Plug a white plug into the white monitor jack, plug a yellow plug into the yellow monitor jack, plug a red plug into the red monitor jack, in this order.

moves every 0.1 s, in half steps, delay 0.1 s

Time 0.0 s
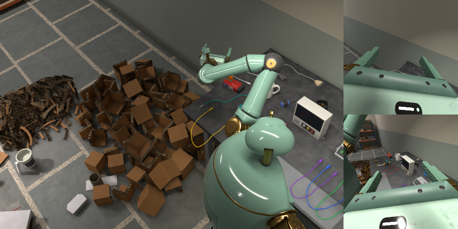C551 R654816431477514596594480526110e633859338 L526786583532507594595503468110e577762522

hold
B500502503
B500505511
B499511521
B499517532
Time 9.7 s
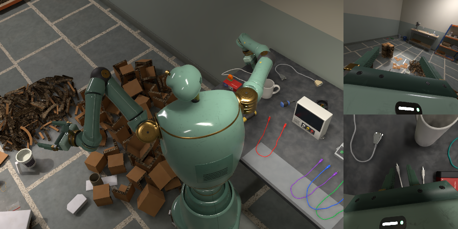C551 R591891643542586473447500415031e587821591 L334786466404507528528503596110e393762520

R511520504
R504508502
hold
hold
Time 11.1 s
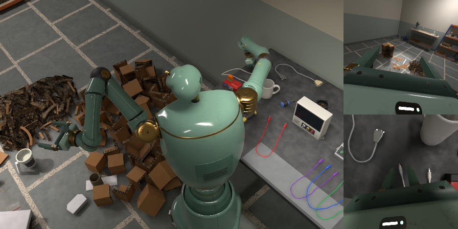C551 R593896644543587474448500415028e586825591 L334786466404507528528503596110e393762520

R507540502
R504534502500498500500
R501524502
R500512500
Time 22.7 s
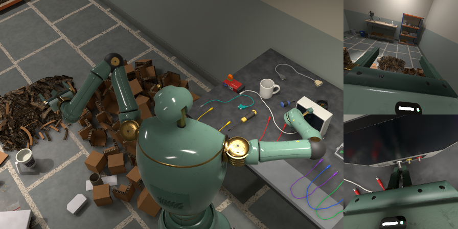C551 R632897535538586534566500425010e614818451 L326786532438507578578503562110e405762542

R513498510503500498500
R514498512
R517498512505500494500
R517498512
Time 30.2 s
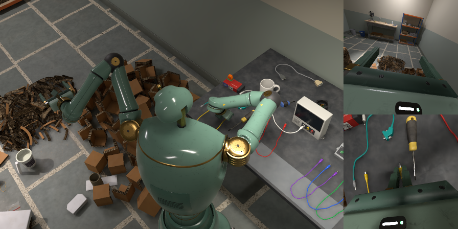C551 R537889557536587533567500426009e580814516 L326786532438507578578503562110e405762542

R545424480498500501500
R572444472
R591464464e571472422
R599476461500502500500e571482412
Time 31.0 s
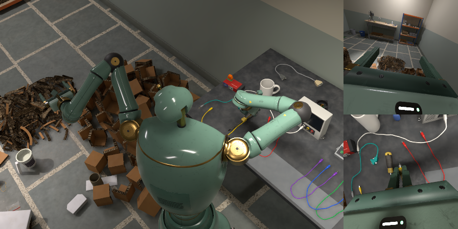C551 R570871544535588533567500426009e604801486 L326786532438507578578503562110e405762542

R605504462500502500500
R602512461
R603516463
R601518464
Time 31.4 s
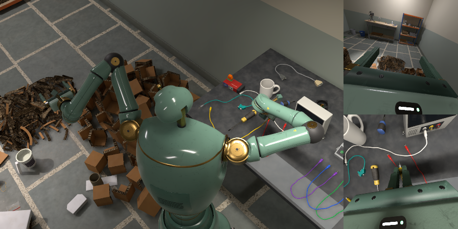C551 R593872537536588532566500425009e612806463 L326786532438507578578503562110e405762542

R601520464500502500500
R601522464
R600522465502502499500
R589524468
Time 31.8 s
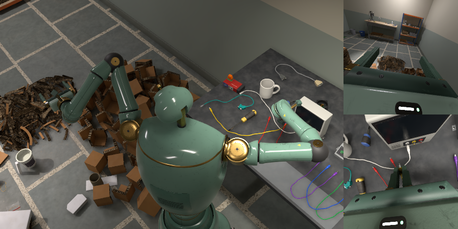C551 R615877529536588531566500425009e614814445 L326786532438507578578503562110e405762542

R574526475
R553534487
R533544497
R519548505
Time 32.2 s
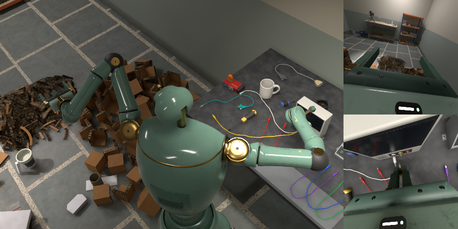C551 R629884525536588532565500424009e613818437 L326786532438507578578503562110e405762542

R512550506
R508546507
R505538506
R502524503500502500500
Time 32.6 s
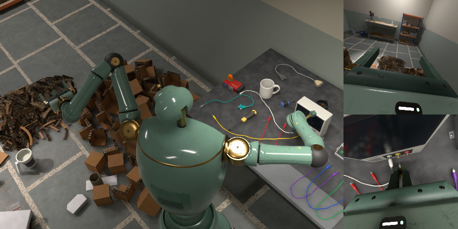C551 R632894527536588531565500424009e613818441 L326786532438507578578503562110e405762542

R503512500
R500504500
hold
hold
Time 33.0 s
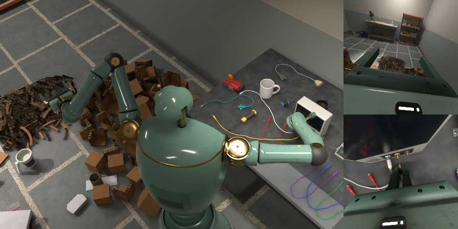C551 R632897527537588531565500424009e614818444 L326786532438507578578503562110e405762542

hold
hold
hold
hold
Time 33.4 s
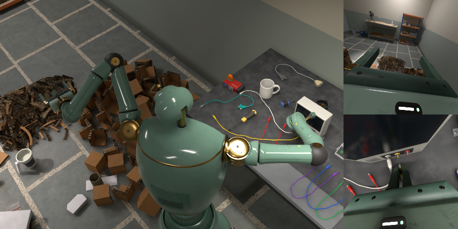C551 R632897527537588531565500424009e614818444 L326786532438507578578503562110e405762542

hold
hold
hold
hold
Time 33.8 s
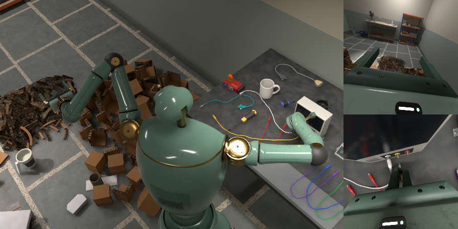C551 R632897527537588531565500424009e614818444 L326786532438507578578503562110e405762542

hold
hold
hold
hold
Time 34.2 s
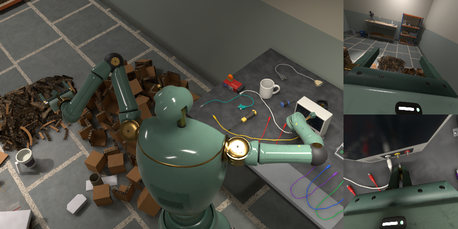C551 R632897527537588531565500424009e614818444 L326786532438507578578503562110e405762542

R508498507
R514498512500502500500
R515500513
R513500510
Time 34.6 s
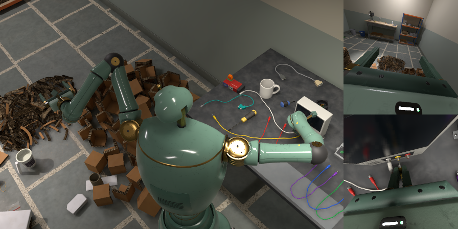C551 R634897529537588531564500423009e614818445 L326786532438507578578503562110e405762542

R512498509502500499500
R512498509
R512498509504500495500
R512500509505500494500
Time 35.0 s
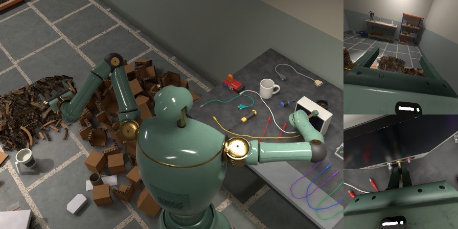C551 R636897531537587531564500423009e614818447 L326786532438507578578503562110e405762542

R511498507500500500500
R512496509495500504500
R513498510500502500500
R514498512505500494500
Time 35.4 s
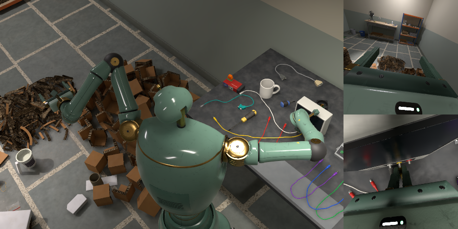C551 R637897531536589529564500423009e614818449 L326786532438507578578503562110e405762542

R517498512
R514498512
R513498510
hold
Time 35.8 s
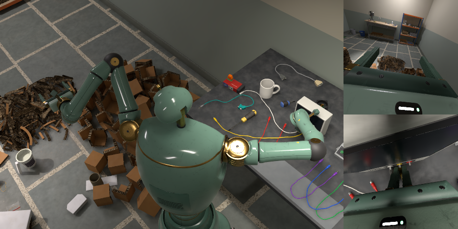C551 R637897532537588530564500423009e614818449 L325786532438507578578503562110e405762542

R508498507503500498500
R504498502502500499500
hold
hold
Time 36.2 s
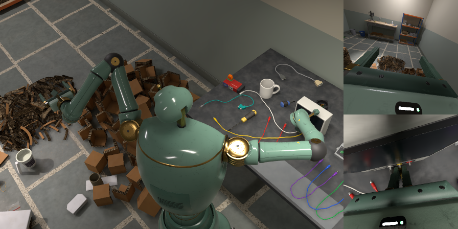C551 R637897532537588530564500423009e614818449 L326786532438507578578503562110e405762542

R502498503
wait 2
R500498500
R498498497
hold
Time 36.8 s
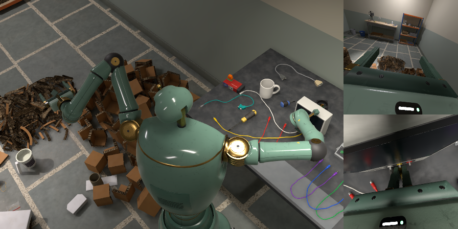C551 R637897532537588531564500423009e614818449 L326786532438507578578503562110e405762542

hold
hold
R498498497500500500510
R498498497498500501508
hold
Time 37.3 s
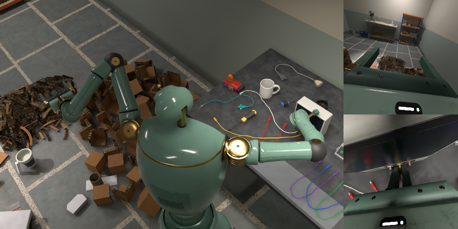C551 R637897532537587531564500423011e614818448 L326786532438507578578504562110e405762542

hold
R499494498
R496486498
R492472496
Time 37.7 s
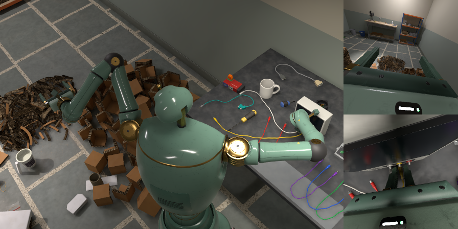C551 R637897531537588531564500423017e614818448 L326786532438507578578503562110e405762542

R485456497
R469456506502494499503
R450468527502484499500
R434486546502474499504
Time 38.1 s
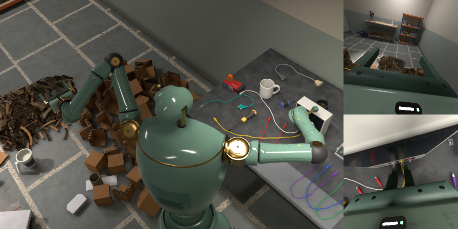C551 R632888532537587533566500425020e614817445 L326786532438507578578503562110e405762542

R424498562502468499500
R419506565502466499504
R415508566502466499500e498490562
R418510564503468498504e495490565
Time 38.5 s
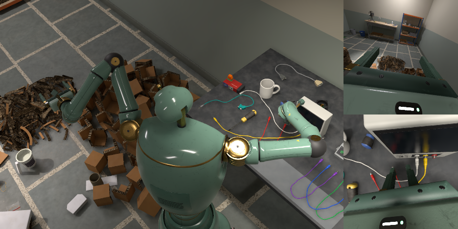C551 R618888543530587540580500440028e614816453 L326786532438507578578503562110e405762542

R421514564503468498500
R429520555502476499500
R442524545
R457522533
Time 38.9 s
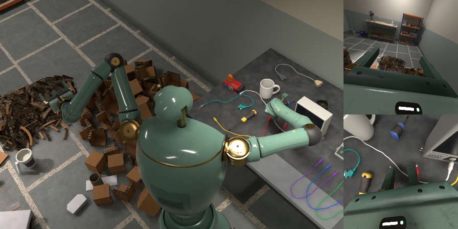C551 R601891556522586546591499459032e612815468 L326786532438507578578503562110e405762542

R473518521
R486510508
hold
R499500498
